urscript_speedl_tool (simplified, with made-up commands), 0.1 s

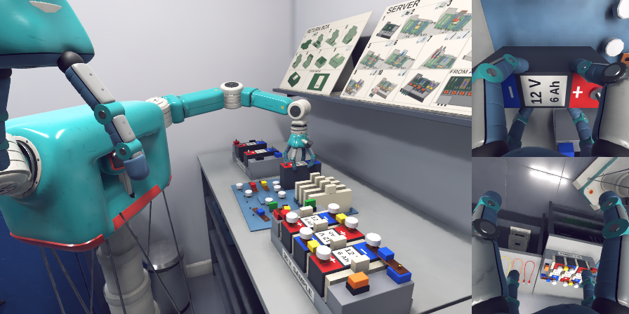R -149 66 207, -1 100 0, 27 0 96, 126, tips 0 -73 123, 72 0 123, 0 72 123, -72 0 123. L 221 382 980, 0 100 1, -56 1 -83, 67, tips 0 40 122, 40 0 122, 0 -40 123, -40 0 123. Base. Camera 1341, -2 32 95, 100 7 0

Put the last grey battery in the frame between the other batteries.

right: speedl(in_tool([0.000, 0.000, 0.000, 0.00, 0.00, 0.00]), a=5)
right: rq_move(0)
right: set_thumb([0.000, 0.000, 0.000])
right: set_index([0.000, 0.000, 0.000])
right: set_middle([0.000, 0.000, 0.000])
right: set_ring([0.000, 0.000, 0.000])
left: speedl(in_tool([-0.033, -0.005, -0.124, 0.07, -0.05, -0.34]), a=5)
left: rq_move(150)
left: set_thumb([0.000, 0.000, 0.000])
left: set_index([0.000, 0.000, 0.000])
left: set_middle([0.000, 0.000, 0.000])
left: set_ring([0.000, 0.000, 0.000])
set_base([0.000, 0.000, 0.00])
